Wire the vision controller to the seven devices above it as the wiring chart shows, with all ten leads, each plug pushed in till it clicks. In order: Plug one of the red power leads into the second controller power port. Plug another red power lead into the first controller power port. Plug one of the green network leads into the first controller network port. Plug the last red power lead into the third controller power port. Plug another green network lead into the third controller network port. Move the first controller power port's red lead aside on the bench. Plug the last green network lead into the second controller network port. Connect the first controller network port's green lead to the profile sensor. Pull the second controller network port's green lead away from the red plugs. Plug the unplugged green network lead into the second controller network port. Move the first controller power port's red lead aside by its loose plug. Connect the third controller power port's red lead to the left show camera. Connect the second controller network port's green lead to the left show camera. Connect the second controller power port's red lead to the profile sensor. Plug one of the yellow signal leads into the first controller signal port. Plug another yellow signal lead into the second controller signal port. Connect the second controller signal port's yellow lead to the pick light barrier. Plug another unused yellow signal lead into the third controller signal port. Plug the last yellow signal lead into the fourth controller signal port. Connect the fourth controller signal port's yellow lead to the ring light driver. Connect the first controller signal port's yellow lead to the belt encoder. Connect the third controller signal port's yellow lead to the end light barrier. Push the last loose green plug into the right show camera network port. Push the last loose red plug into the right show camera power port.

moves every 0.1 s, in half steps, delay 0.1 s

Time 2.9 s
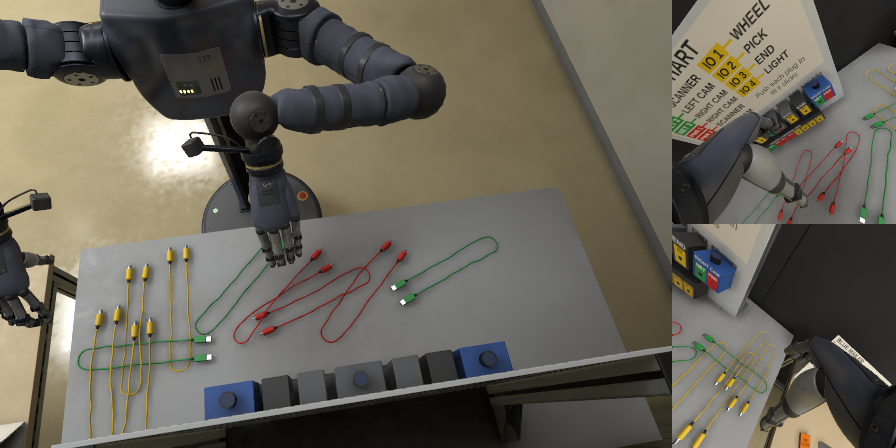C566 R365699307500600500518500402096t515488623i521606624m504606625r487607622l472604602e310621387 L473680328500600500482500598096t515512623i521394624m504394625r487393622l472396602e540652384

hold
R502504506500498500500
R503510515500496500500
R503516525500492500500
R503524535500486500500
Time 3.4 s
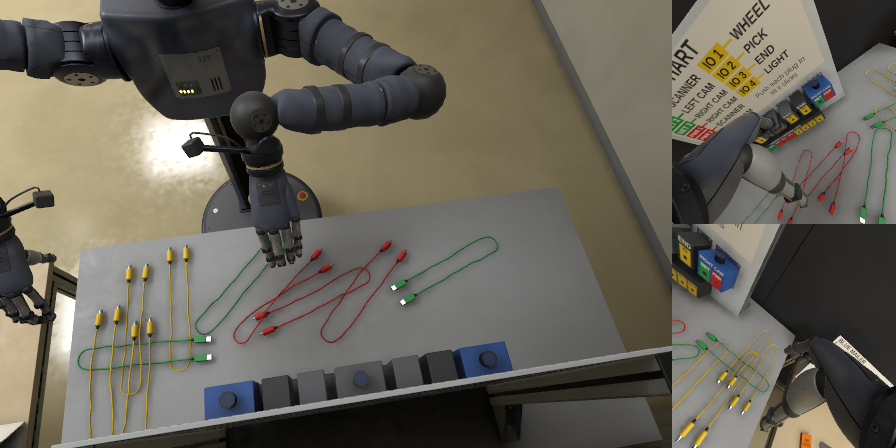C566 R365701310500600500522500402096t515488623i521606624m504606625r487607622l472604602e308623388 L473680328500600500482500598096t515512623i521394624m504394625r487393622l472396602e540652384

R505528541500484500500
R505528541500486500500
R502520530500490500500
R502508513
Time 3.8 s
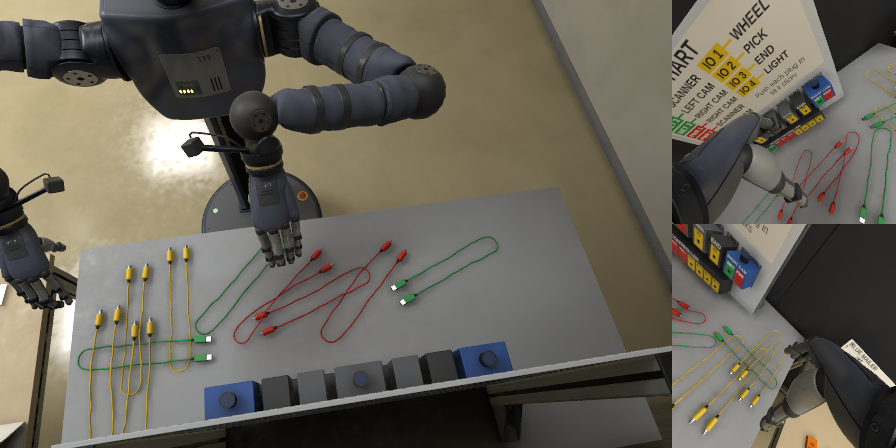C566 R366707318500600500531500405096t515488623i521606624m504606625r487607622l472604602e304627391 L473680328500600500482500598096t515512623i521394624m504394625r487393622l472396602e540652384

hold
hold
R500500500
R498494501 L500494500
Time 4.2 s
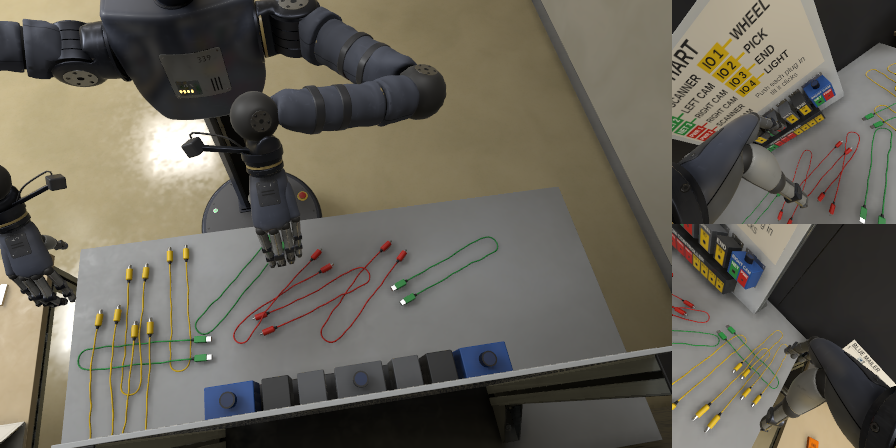C566 R367707318500600500532500405096t515488623i521606624m504606625r487607622l472604602e304628392 L473680328500600500482500598096t515512623i521394624m504394625r487393622l472396602e540652384

R498480501e501480502 L498480501e500480500
R500464500e502462499 L500464503e500464500
R500456500e502456499 L501456502e500458500
R501458502e500460500 L501458502e500460500
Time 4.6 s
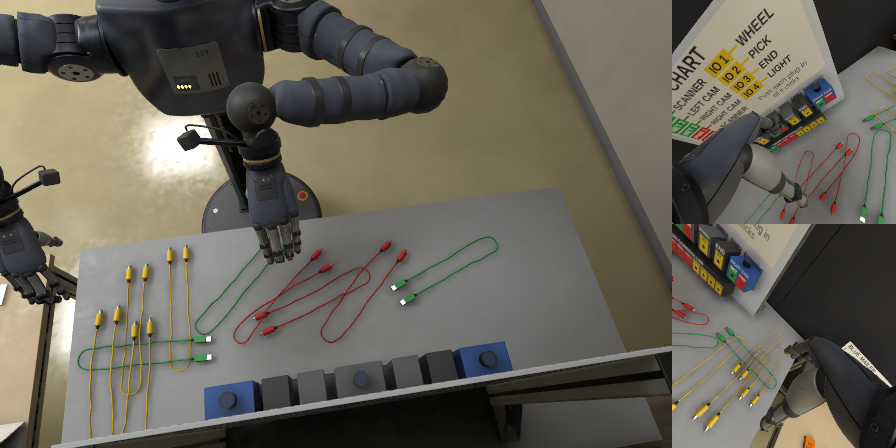C566 R366700318500600500532500405096t515488623i521606624m504606625r487607622l472604602e304621392 L473673328500600500482500598096t515512623i521394624m504394625r487393622l472396602e540646384

R500468500e500466497 L500468500e500464500
R500486500e499480496 L500484500
L500498500
hold
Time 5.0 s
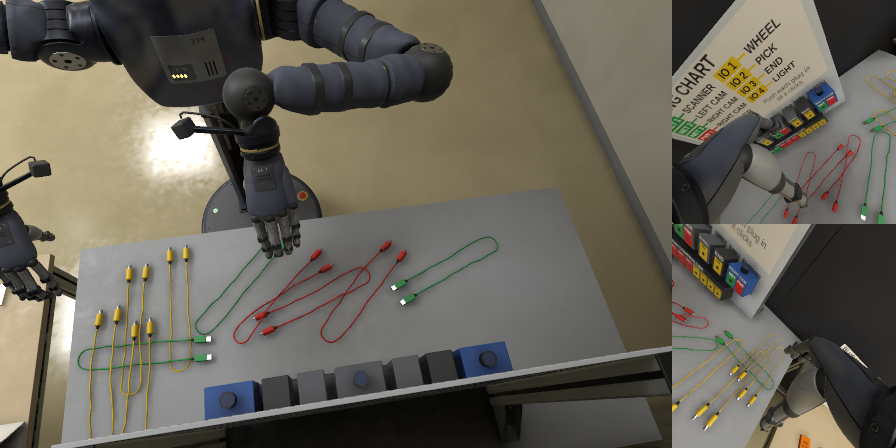C566 R366696319500600500532500405096t515488623i521606624m504606625r487607622l472604602e304616392 L473669328500600500482500598096t515512623i521394624m504394625r487393622l472396602e540641384

hold
hold
hold
B500500504
B500500513
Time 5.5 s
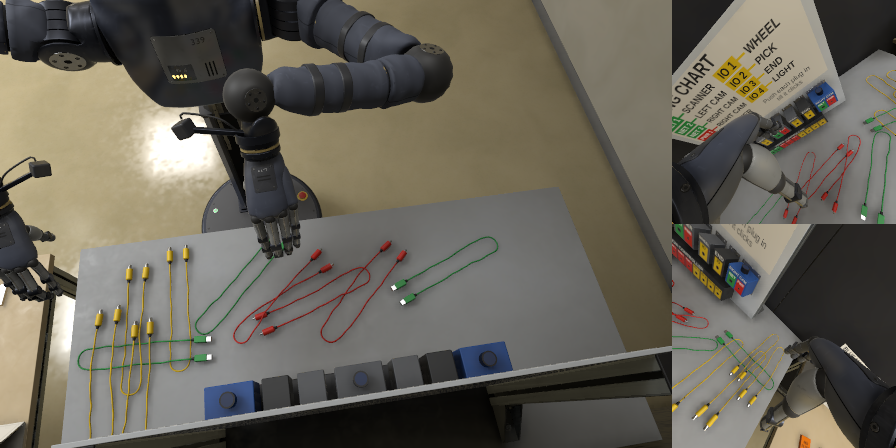C566 R366696319500600500532500405096t515488623i521606624m504606625r487607622l472604602e304616391 L473669328500600500482500598096t515512623i521394624m504394625r487393622l472396602e540641385

B500500523
R504498499 L504500499 B500500533
L506500501 B500500542
B500500550
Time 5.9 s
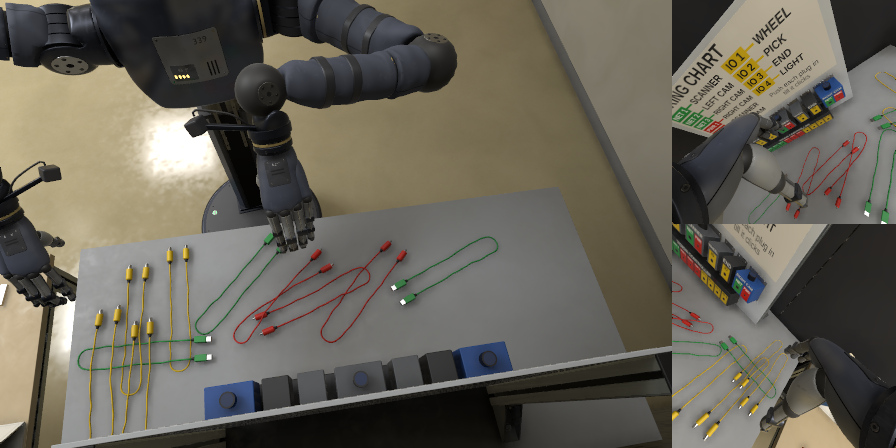C566 R374696315500600500538500407096t515488623i521606624m504606625r487607622l472604602e307616384 L480669331500600500475500597096t515512623i521394624m504394625r487393622l472396602e544641392

R503500500 B500500557
L501500502 B500500563
B500500569
B500500573
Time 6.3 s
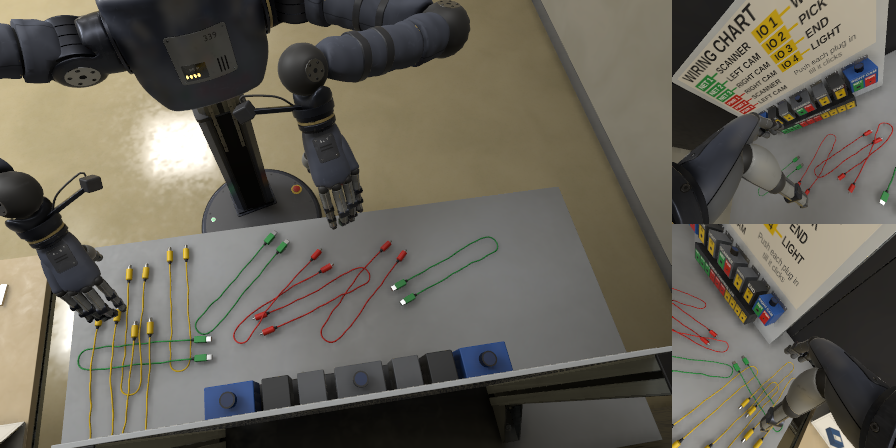C566 R398696309500600500553500415096t515488623i521606624m504606625r487607622l472604602e320616365 L499669343500600500459500591096t515512623i521394624m504394625r487393622l472396602e552641414

B500500577
B500500579
R501498502 B500500579
L500498503 B500500579
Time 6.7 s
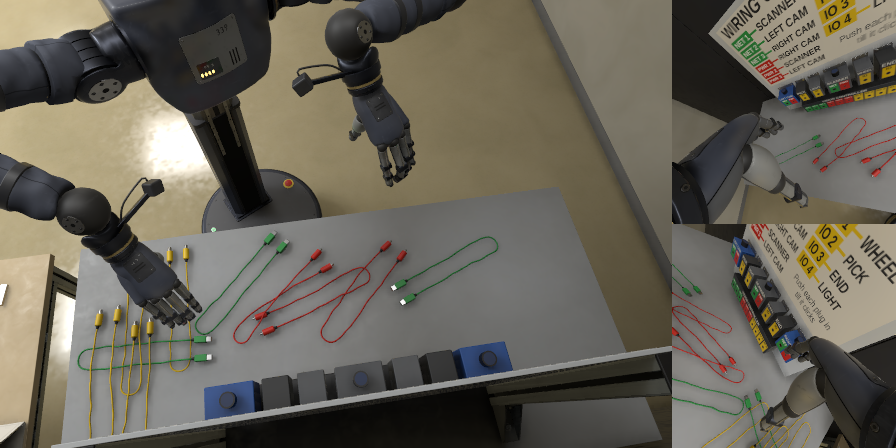C566 R436696307500600500574500432096t515488623i521606624m504606625r487607622l472604602e349616339 L525669367500600500437500577096t515512623i521394624m504394625r487393622l472396602e556641453

B500500578
B500500575
B500500570
B500500565
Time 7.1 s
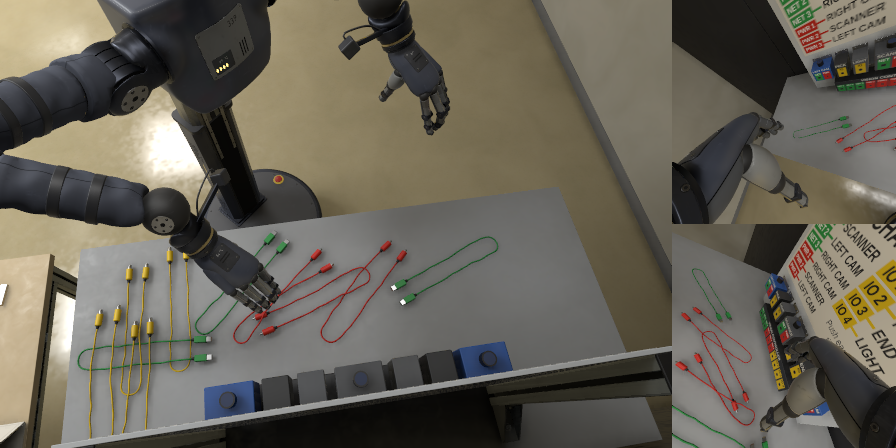C566 R469696314500600500587500451096t515488623i521606624m504606625r487607622l472604602e376616325 L541669393500600500420500561096t515512623i521394624m504394625r487393622l472396602e552641483

B500500559
R497500500 L499500498 B500500552
B500500544
B500500536
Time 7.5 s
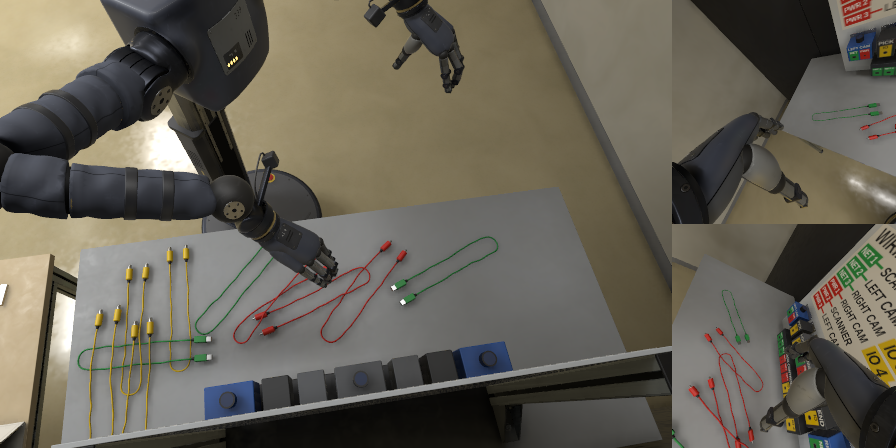C566 R491696324500600500594500467096t515488623i521606624m504606625r487607622l472604602e397616319 L549669414500600500411500546096t515512623i521394624m504394625r487393622l472396602e544641504

B500500526
L498500497 B500500517
R496500498
B506500501
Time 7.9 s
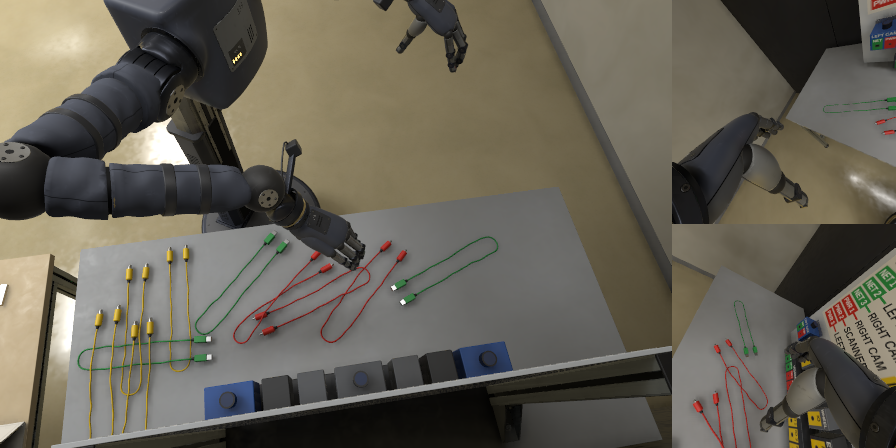C566 R500696329500600500597500474096t515488623i521606624m504606625r487607622l472604602e404616317 L551669423500600500408500539096t515512623i521394624m504394625r487393622l472396602e541641510

B518500499
B532500500
B544500500
B552500500
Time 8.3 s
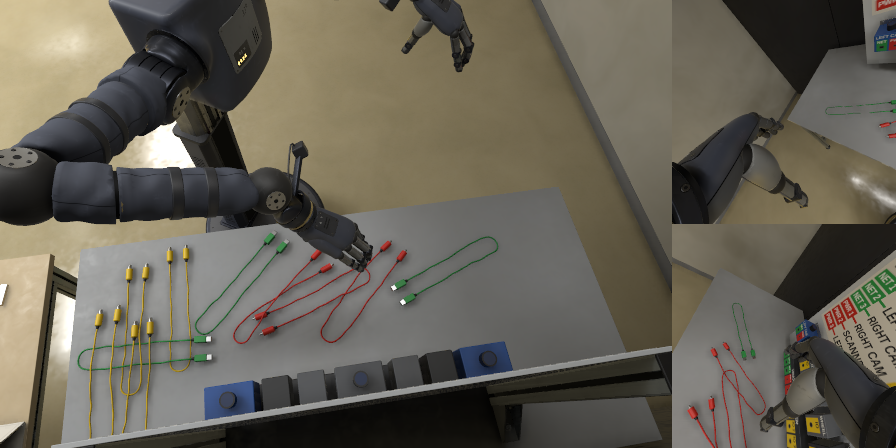C566 R507695326501600500597499474096t515488623i521606624m504606625r487607622l472604602e415616312 L558668419501600500408501539096t515512623i521394624m504394625r487393622l472396602e553641505

B558500501
B560500501
B558500501
B553500501
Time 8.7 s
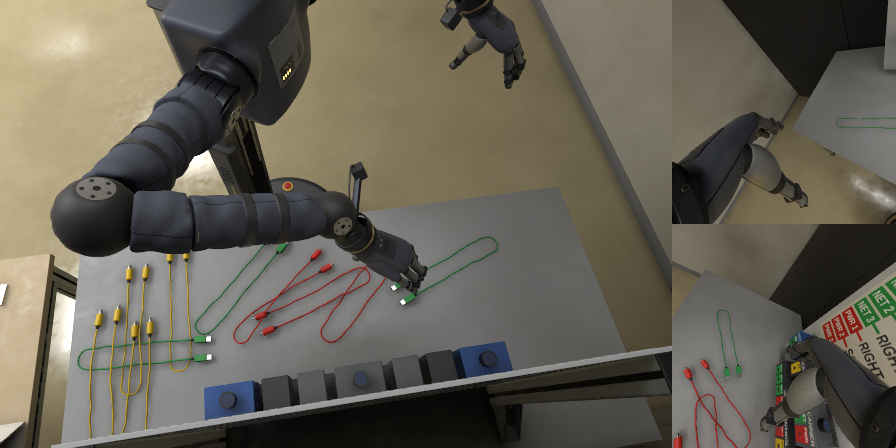C566 R533696315500600500597500474096t515488623i521606624m504606625r487607622l472604602e439616302 L584669409500600500408500539096t515512623i521394624m504394625r487393622l472396602e576641495

B545500501
B534500500
B521500500
B509500499
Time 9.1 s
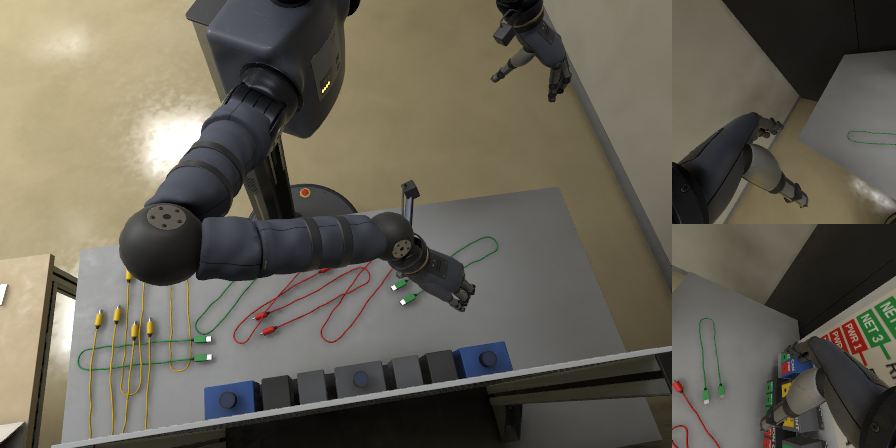C566 R550696308499600500597501474096t515488623i521606624m504606625r487607622l472604602e454616296 L601669402499600500408499539096t515512623i521394624m504394625r487393622l472396602e591641489

R488494504 B501500494
B499500486
B499500476
R502502496 L504502495 B500500467
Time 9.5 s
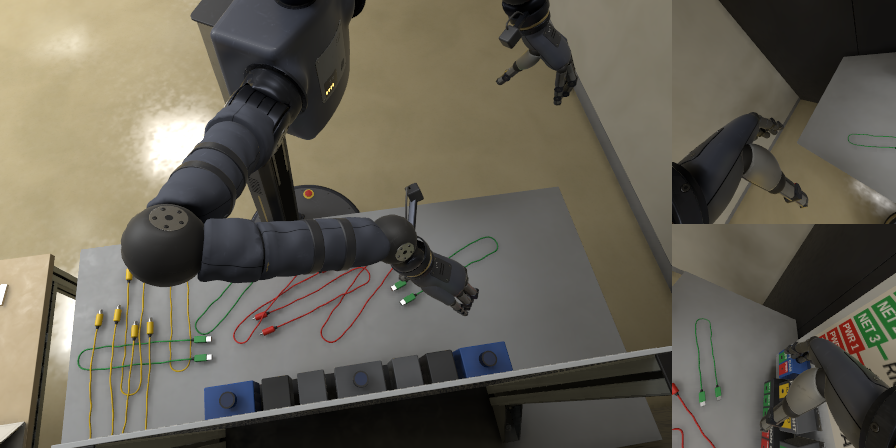C566 R546695306500600500596500472096t515488623i521606624m504606625r487607622l472604602e449616297 L599668399500600500409500541096t515512623i521394624m504394625r487393622l472396602e593641485

L504502492 B500500458
R499502496 B500500450
B500500443
B500500437
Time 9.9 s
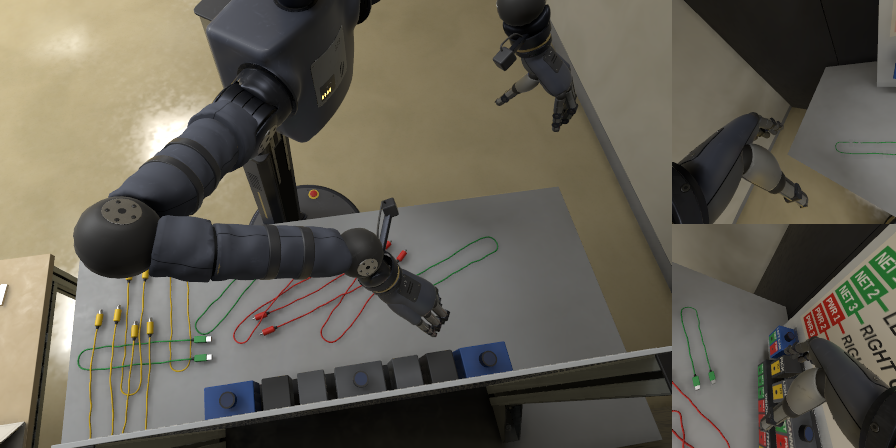C566 R530696297500600500591500459096t515488623i521606624m504606625r487607622l472604602e430616302 L595669381500600500415500553096t515512623i521394624m504394625r487393622l472396602e601641466

R497498502 B500500431
B500500427
L500502497 B500500424
B500500422
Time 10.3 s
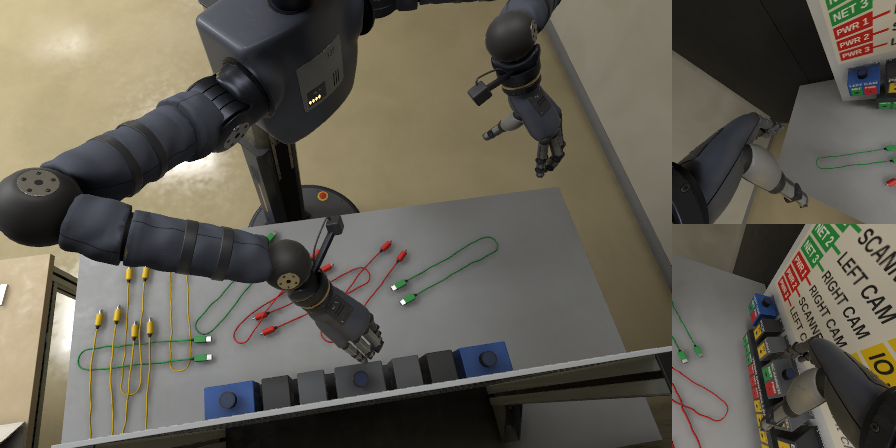C566 R504696289500600500582500443096t515488623i521606624m504606625r487607622l472604602e410617311 L584669359500600500427500568096t515512623i521394624m504394625r487393622l472396602e605641445

B500500420
B500500420
B500500421
B500500424
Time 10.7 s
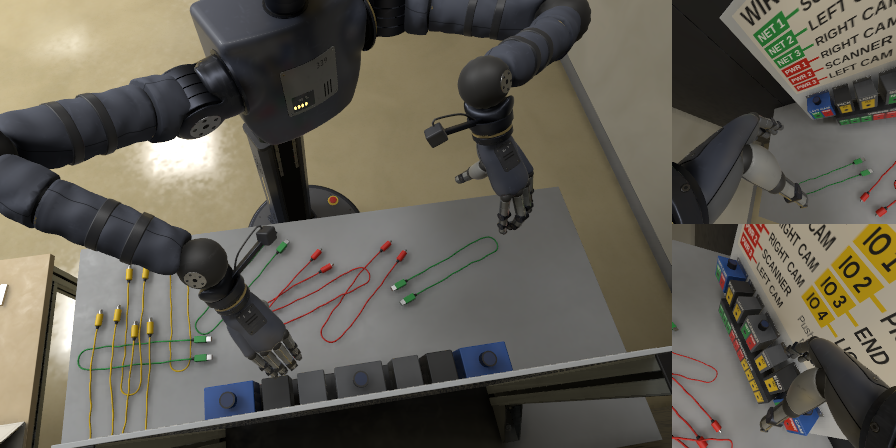C566 R470696285500600500566500425096t515488623i521606624m504606625r487607622l472604602e384617330 L564669334500600500446500584096t515512623i521394624m504394625r487393622l472396602e605641412

B500500427
B500500432
L501498502 B500500437
B500500444
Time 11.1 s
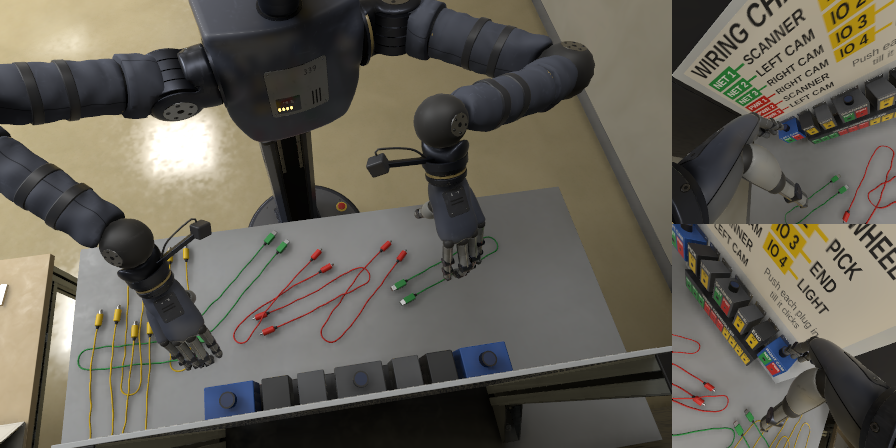C566 R435696291500600500545500411096t515488623i521606624m504606625r487607622l472604602e361617357 L539669315500600500468500595096t515512623i521394624m504394625r487393622l472396602e596641377

B500500451
B500500459
B500500467
L504500502 B500500476
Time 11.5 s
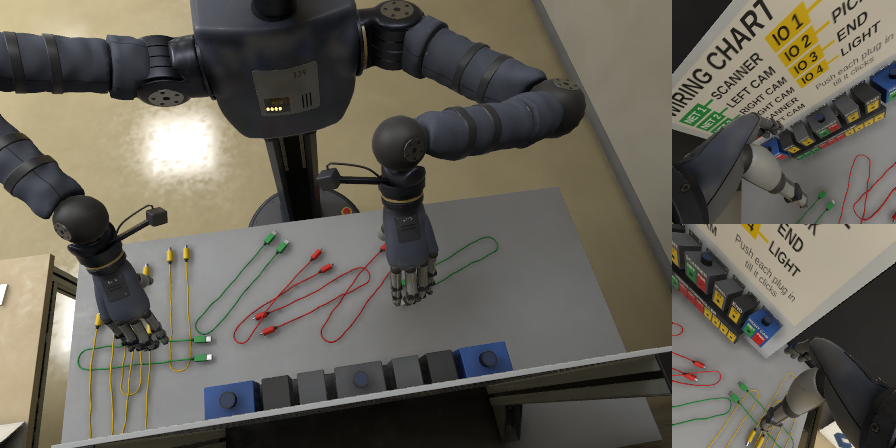C566 R417696297500600500533500406096t515488623i521606624m504606625r487607622l472604602e354617370 L523669307500600500481500598096t515512623i521394624m504394625r487393622l472396602e590641364

R504500499 B500500486
L504500502
hold
hold
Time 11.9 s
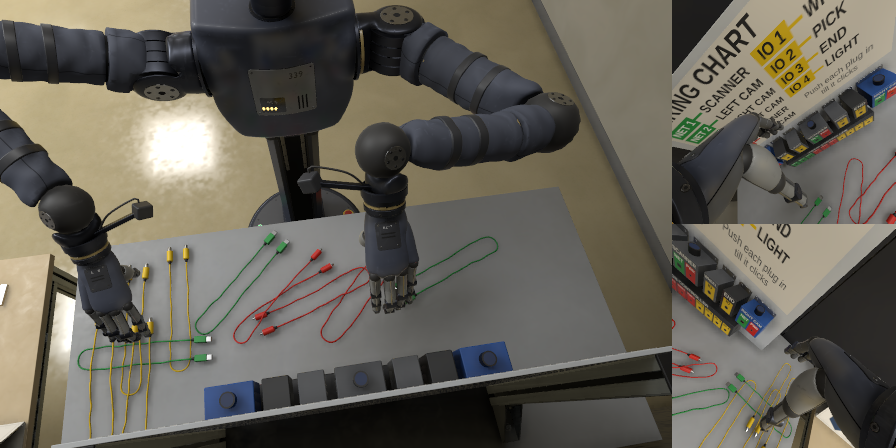C566 R411696300500600500528500404096t515488623i521606624m504606625r487607622l472604602e351616376 L518669305500600500485500599096t515512623i521394624m504394625r487393622l472396602e587641358

hold
hold
hold
Lm500502500
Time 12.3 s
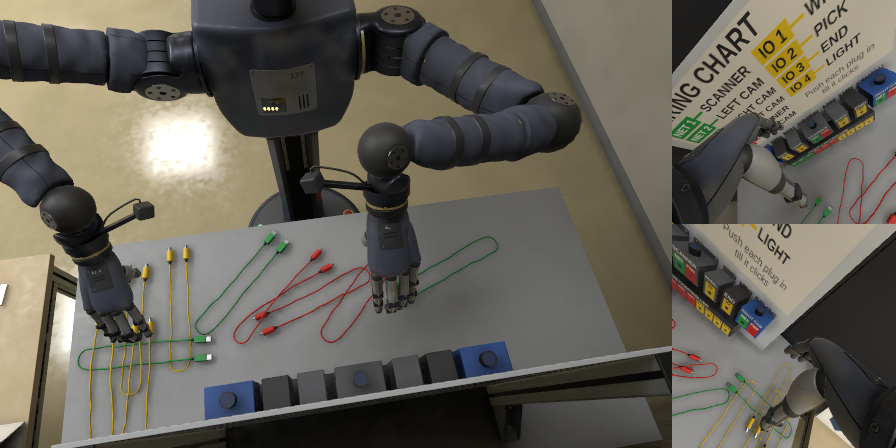C566 R411696300500600500528500404096t515488623i521606624m504606625r487607622l472604602e351616375 L518669305500600500485500599096t515512623i521394624m504394625r487393622l472396602e588641359

Li498500500m500519499r500511501l500502501
Li496500500m500544485r500542494l502524507
Li495500500m501555462r502563467l506554496
Lm502540457r503550448l507560468
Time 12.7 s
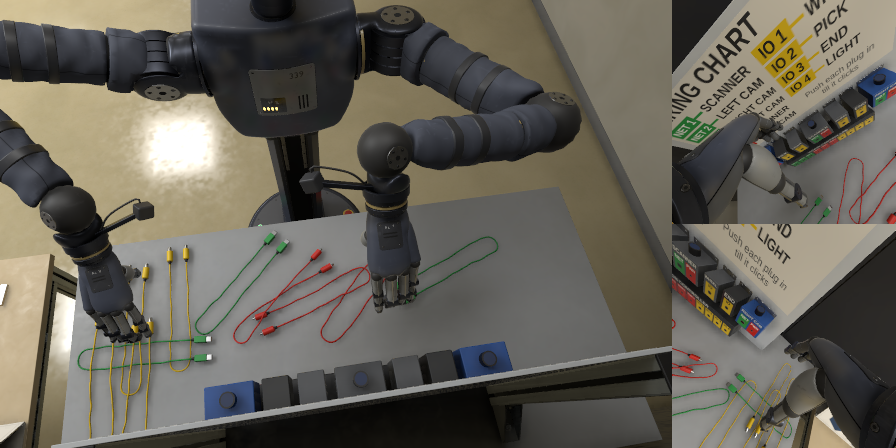C566 R412696300500600500528500404096t515488623i521606624m504606625r487607622l472604602e351616375 L518669305500600500485500599091t515512623i519394624m504417622r487411622l472403606e588641359

Li498500500m502517470l505537455
Lm501503488l501510465
Lm500501494l500500486
Lt500499500i500501500m500500495r500499495l500499494
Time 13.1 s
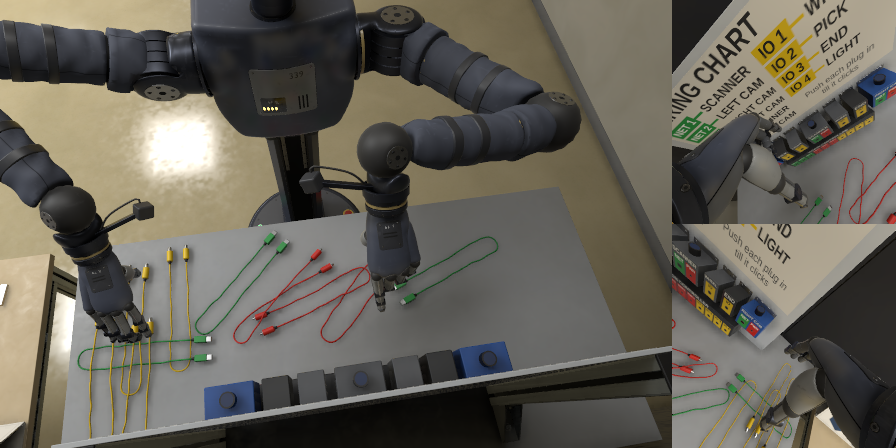C566 R411696300500600500528500404096t515488623i521606624m504606625r487607622l472604602e351616375 L518669305500600500485500599072t515512623i515395624m506456579r490461571l479462566e588641359

R498502497502494496500 L504510505500502500500t500491501i500509501
R491508491503486488500 L508526511500506500500t500486501i500512501
R487512489507480482500 L513542518500514503500t500486499i500515495
R486512488509478481500 L515552521499526506500t500488493i500514489
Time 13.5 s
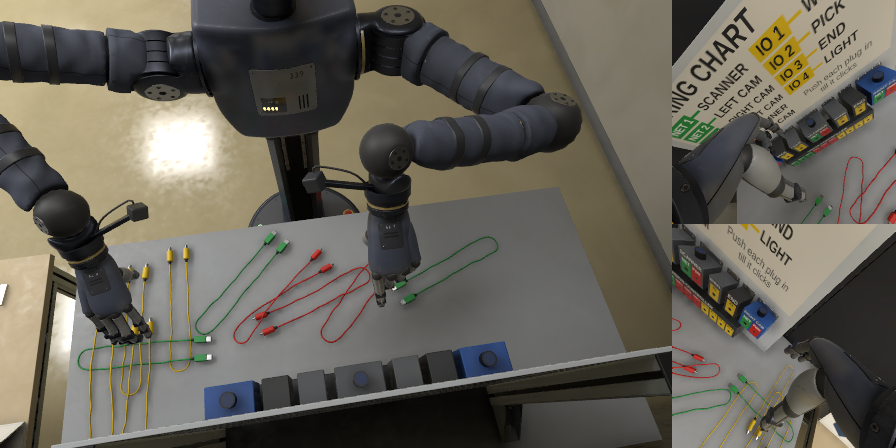C566 R411697299504600502533500406096t515488623i521606624m504606625r487607622l472604602e350619376 L519671306500600500487500599059t515504624i515404625m506456574r490460566l479461560e589643360

R488512487507478480500 L518552521500534507500t500487485i500514483
R489512488510476480500 L518550521500538507500t501490485i501511488
R489512488511476482500 L517548520500538507500t501489489i501510494
R489512488511476482500 L516546518501536509500t501489495i501509499
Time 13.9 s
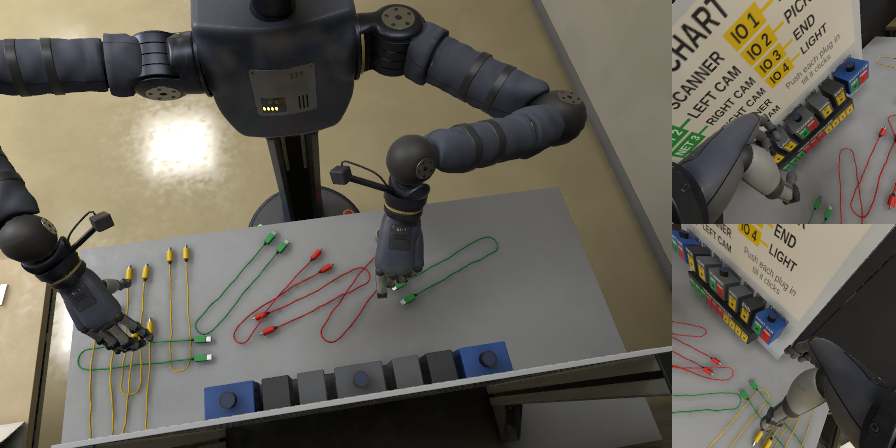C566 R408700296519597512551501414096t515488623i521606624m504606625r487607622l472604602e344635375 L523684311495600501515500599030t516485609i516424608m506456574r490460566l479461560e601654373

R488512487511478482500 L516546518503536508500t501490498i501505500
R488510487513478483500 L516546518502538506500t500497500i500504500
R488512487513476483500 L516546518502538506500
R489514485514478482500 L516548518503536508500i500502500
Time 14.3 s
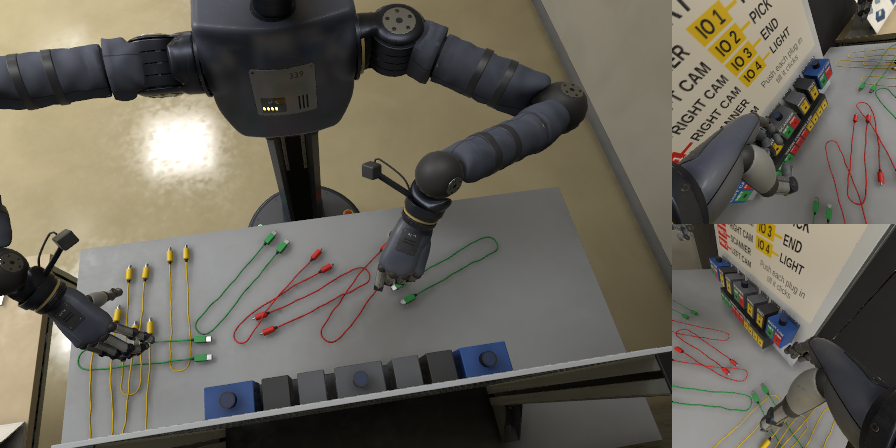C566 R406702294529592526565501424096t515488623i521606624m504606625r487607622l472604602e346638368 L526694316491600504542500591017t517476607i517432608m506456574r490460566l479461560e606660383

R493510488511484487500 L516548518503536508500t500498500e511512532
L516546518505538506500t501497500
L516546518505538506500t500498499i500503499
L514548519504538505500t500494497i501508497m500500497r500500497l500500498
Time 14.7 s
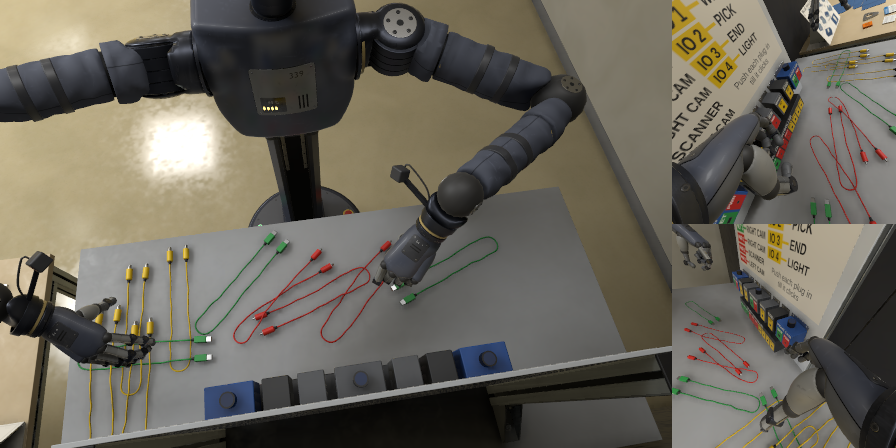C566 R405704292533588534572500431096t515488623i521606624m504606625r487607622l472604602e349638363 L529703319488599510563500577015t517475607i517433608m506457574r490460566l479461560e608662388

L514546519505538504500t500498499i500502499m500500499r500500499l501500500
L515546517505536504500t500500501i499497501m500500501r500500501
L515548517505536504500i499495502l500500501
L513548518507538502500
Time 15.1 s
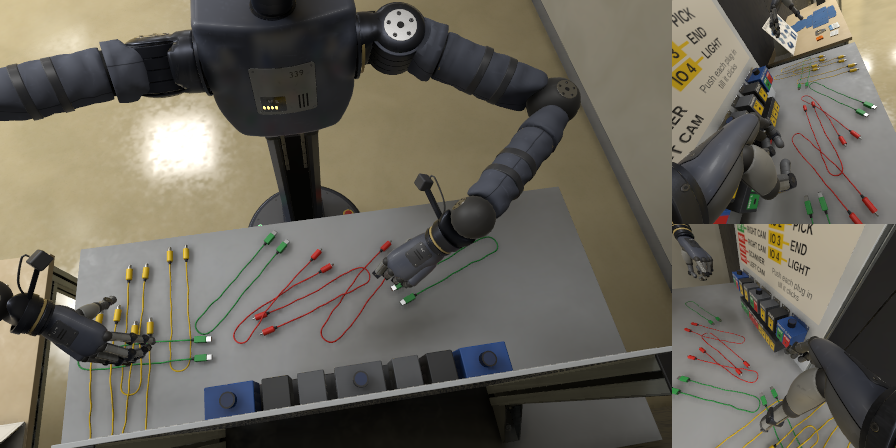C566 R405704292533588534572500431096t515488623i521606624m504606625r487607622l472604602e349638363 L532715324489598518584500554011t517472606i518435607m506457573r490460566l479461559e608668389

L513546518507538502500
L513546518507538502500
L511548519507538502500
L513548518506538501500
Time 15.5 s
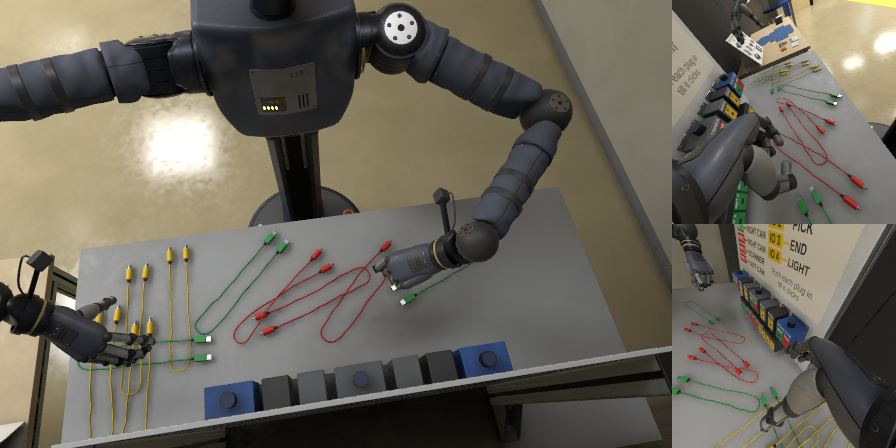C566 R405704292533588534572500431096t515488623i521606624m504606625r487607622l472604602e349638363 L535724328492597525595500531013t517473607i517433608m506457574r490460566l479461560e606672386

L513548518507538500500e485518476
L513546518507538500500e484516475
L513546518507536500500e481518474
L511546519507536500500e479520475
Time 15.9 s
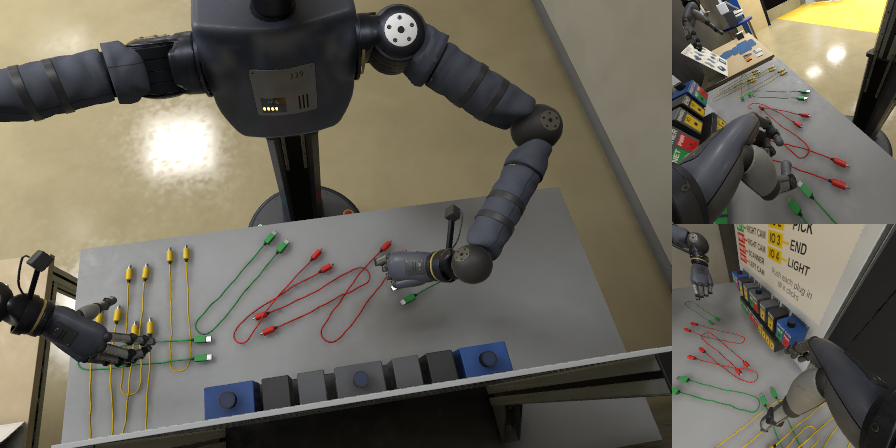C566 R405704292533588534572500431096t515488623i521606624m504606625r487607622l472604602e349638363 L538735332499595531600500502013t517473607i517433608m506457574r490460566l479461560e602676381

L511548519506538498500e477520472
L511548519506538498500e476516471
L511546519506538498500e476518473
L511546519506538495500
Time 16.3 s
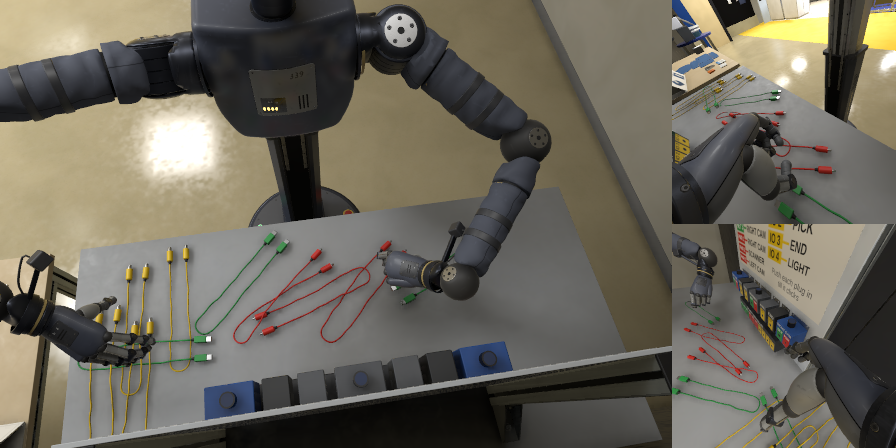C566 R405704292533588534572500431096t515488623i521606624m504606625r487607622l472604602e349638363 L542747337510593535595501470013t517473607i517433608m506457574r490460566l479461560e596681374

L513550521506536495500
L511552522505536496500
L512556526505532496500
L513558528503522498500
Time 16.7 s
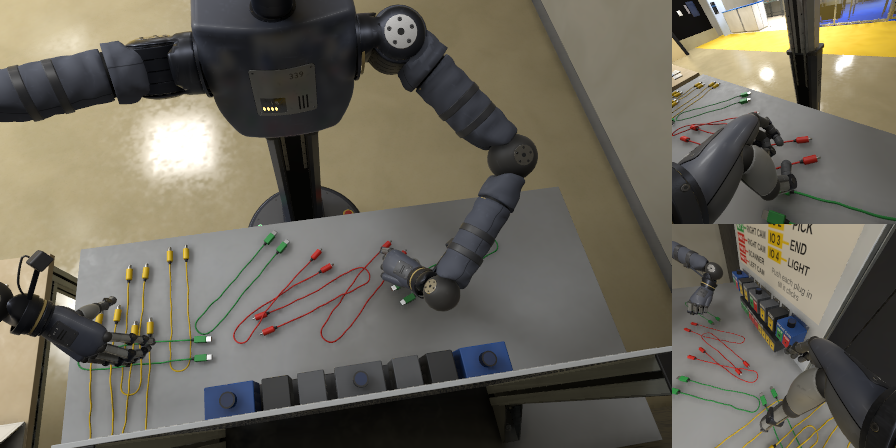C566 R405704292533588534572500431096t515488623i521606624m504606625r487607622l472604602e349639363 L545758342522591534583500445013t517473607i517433608m506457574r490460566l479461560e590687369

L511554525502512499500
L506540518
L502524513
hold
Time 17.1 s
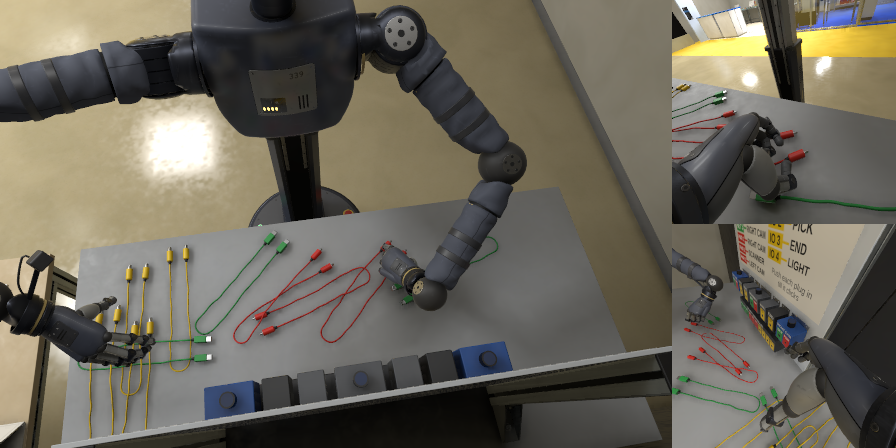C566 R405704292533588534572500431096t515488623i521606624m504606625r487607622l472604602e349639363 L547768346526591534579501438013t517473607i517433608m506457574r490460566l479461560e589691371

hold
L502502499
L506514505
L510528510500498500500
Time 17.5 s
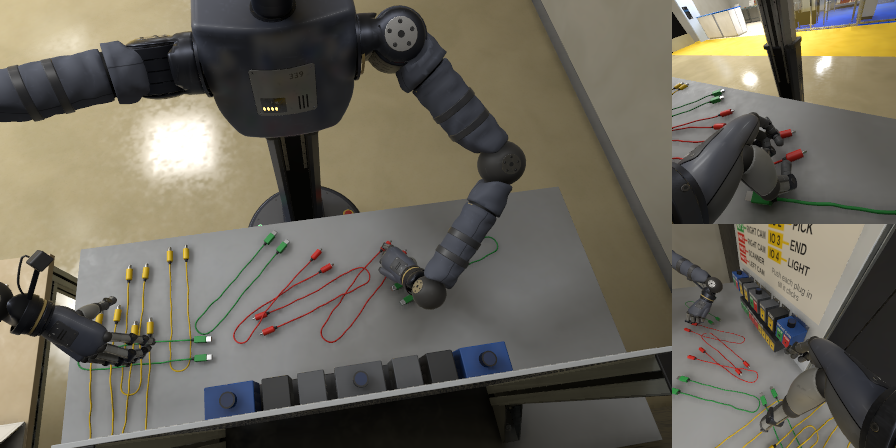C566 R405704292533588534572500431096t515488623i521606624m504606625r487607622l472604602e349639363 L547769347526591534579500439013t517473607i517433608m506457574r490460566l479461560e589691371

L509534509
L502532503e490508497
L501526502
L499518498
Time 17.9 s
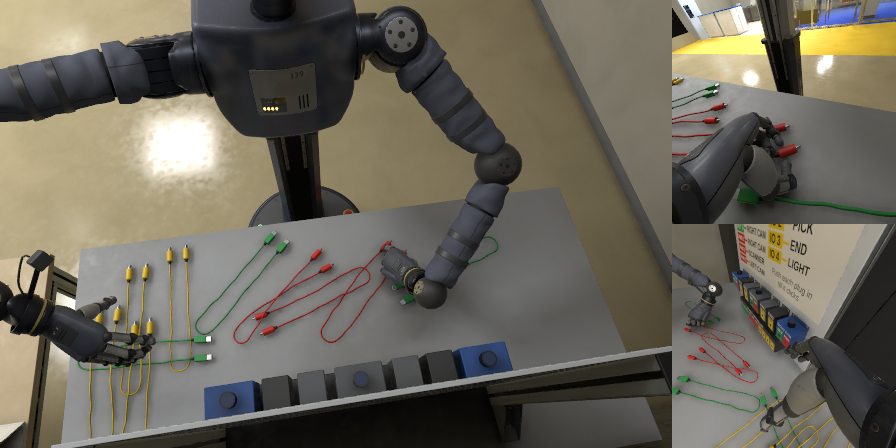C566 R405704292532588534572500431096t515488623i521606624m504606625r487607622l472604602e349638363 L548776348526591534579500439013t517473607i517433608m506457574r490460566l479461560e587694371

L498510501
hold
hold
L502500499t501496500i501504500
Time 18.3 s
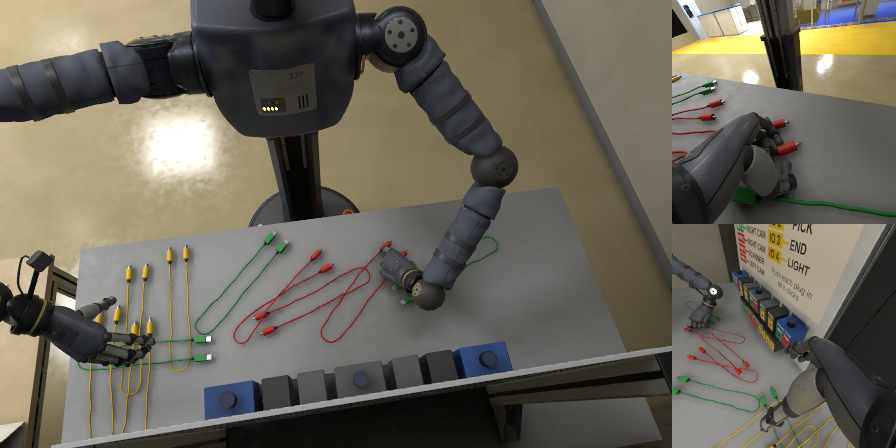C566 R405704292533588534572500431096t515488623i521606624m504606625r487607622l472604602e349638363 L548778348526591534579500439013t517473607i517433608m506457574r490460566l479461560e586694371

Lt501495500i501505500
L500500500i501505500
Li500505500
Lt500499500i500505500
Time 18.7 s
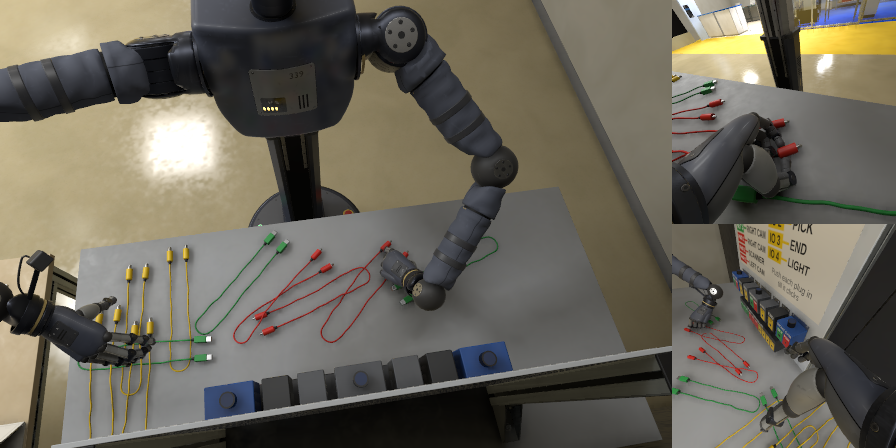C566 R405704292533588534572500431096t515488623i521606624m504606625r487607622l472604602e349638363 L548778348526591534579500439006t518468607i518438608m506457574r490460566l479461560e586694371

Lt500498500i500501500
Lt500498498i501504497m500500499r500500499l500500499
Lt501494496i502508495m500500497r500500497l501500497
L500498500t501490494i502512493
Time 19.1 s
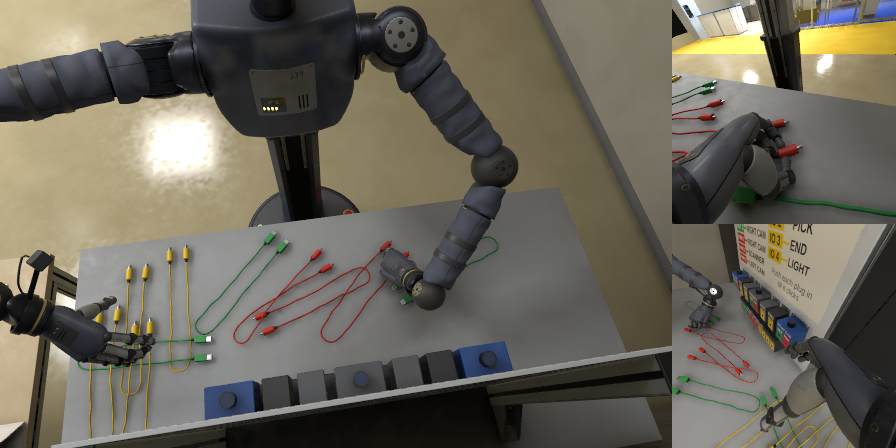C566 R405704292533588534572500431096t515488623i521606624m504606625r487607622l472604602e349638363 L548778348526591534579500439004t518467606i518440608m506457573r490460566l478461559e586694371

L500492500i502510495m500500497r500500497l501499497
L500484500t501489495i502511495m500500497r500500497
L500474500t501489495m500500497r500500497l500500498
L500466500m500500497r500500497l500500498
